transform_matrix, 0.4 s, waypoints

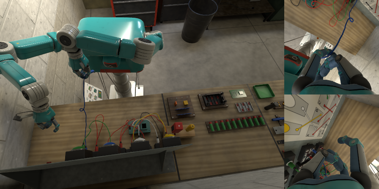R 571 -248 1158, 50 -10 -86, -84 18 -51, 0, tips 0 22 80, 29 0 123, 0 -7 98, -30 0 123. L 332 -95 1239, 26 -3 -97, 96 -12 26, 0, tips 0 -22 80, 5 0 122, 0 7 98, -5 0 121. Base. Camera 712 187 1860, -42 1 -91, 0 100 1
right matrix: -0.208 -0.838 0.504 0.571 -0.978 0.180 -0.104 -0.248 -0.003 -0.515 -0.857 1.158; gripper: 0.000; thumb: 0.000 0.022 0.080; index: 0.029 0.000 0.123; middle: 0.000 -0.007 0.098; ring: -0.030 0.000 0.123
left matrix: 0.125 0.958 0.257 0.332 0.992 -0.121 -0.031 -0.095 0.002 0.259 -0.966 1.239; gripper: 0.000; thumb: 0.000 -0.022 0.080; index: 0.005 0.000 0.122; middle: 0.000 0.007 0.098; ring: -0.005 0.000 0.121
base: 0.000 0.000 0.000

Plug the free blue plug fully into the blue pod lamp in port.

right thumb: 0.000 0.024 0.085; middle: 0.000 -0.016 0.087
left matrix: 0.125 0.958 0.257 0.332 0.992 -0.121 -0.030 -0.095 0.002 0.259 -0.966 1.239; thumb: 0.000 -0.023 0.085; index: 0.002 0.000 0.120; middle: 0.000 0.017 0.087; ring: -0.002 0.000 0.120
